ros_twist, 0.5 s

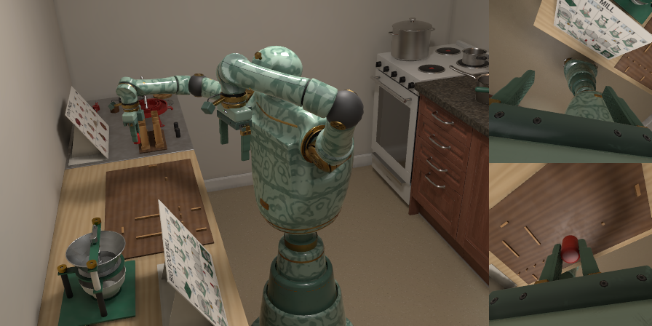R 411 -578 281, 0 1 -100, -54 -84 0, 26. L 355 227 546, 7 0 -100, 0 -100 0, 110. Base. Camera 893 1371 1168, -39 -79 -47, -88 47 -6

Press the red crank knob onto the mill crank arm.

right_twist: {linear: {x: 0.001, y: 0.002, z: 0.001}, angular: {x: 0.00, y: 0.00, z: 0.00}}
right_gripper: {position: 0.016}
left_twist: {linear: {x: 0.001, y: 0.002, z: -0.001}, angular: {x: 0.00, y: 0.00, z: 0.00}}
left_gripper: {position: 0.110}
cmd_vel: {linear: {x: 0.034, y: 0.138}, angular: {z: 0.422}}
